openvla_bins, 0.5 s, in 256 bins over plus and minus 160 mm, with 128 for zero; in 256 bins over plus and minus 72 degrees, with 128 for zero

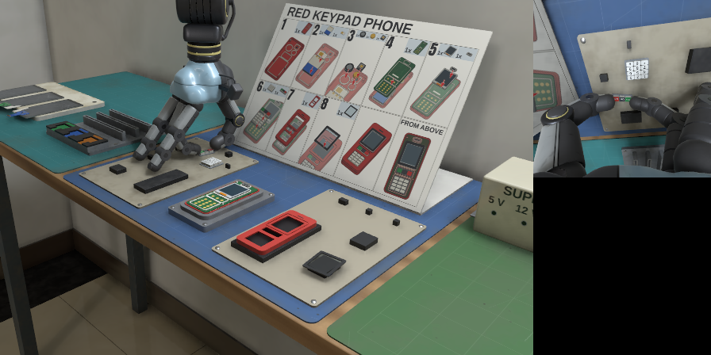R -117 -52 1051, -3 91 42, -79 24 -57, 22, tips 0 -24 158, 30 123 159, 0 22 160, -30 121 160. Camera 398, 3 -91 -41

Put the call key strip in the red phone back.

129 114 116 128 132 129 32 128 129 127 128 126 129 128 128 128 128 127 129
